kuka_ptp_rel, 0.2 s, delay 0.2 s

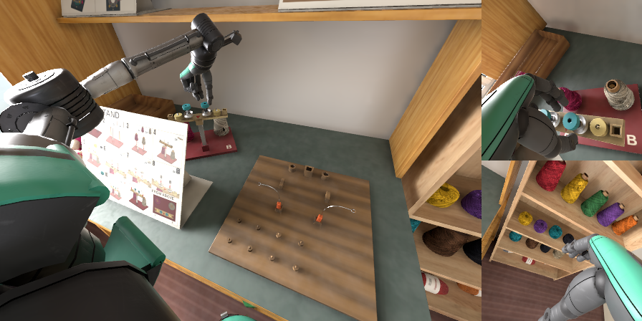R joints 50 92 6 118 98 -101 29, 352 -371 435, 0 0 -100, 100 0 0, 96, tips 15 -12 123, 21 106 124, 4 106 125, -13 107 122, -28 104 102. L joints 96 71 -81 85 52 -99 87, 517 537 234, 0 0 -100, -19 -98 0, 42, tips 15 -18 124, 24 -75 126, 6 -74 125, -10 -40 66, -21 -39 60. Torso joints 270. Base. Head 37 38. Camera 111 52 510, 56 48 -68, 60 -79 -6

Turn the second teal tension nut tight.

R: PTP_REL {A1 -0.16, A2 0.24, A3 -0.01, A4 -0.03, A5 0.13, A6 0.25, A7 -0.04}
L: PTP_REL {A1 -0.15, A2 -0.01, A3 -0.02, A4 -0.10, A5 -0.03, A6 0.18, A7 0.02}
L: GRIP(32.6)
L: SET_thumb({thumb_x -0.5, thumb_y 0.7, thumb_z -0.1})
L: SET_index({index_x 0.0, index_y 1.6, index_z -0.2})
L: SET_middle({middle_x 0.0, middle_y -1.1, middle_z -0.1})
L: SET_ring({ring_x 0.0, ring_y -0.1, ring_z -0.9})
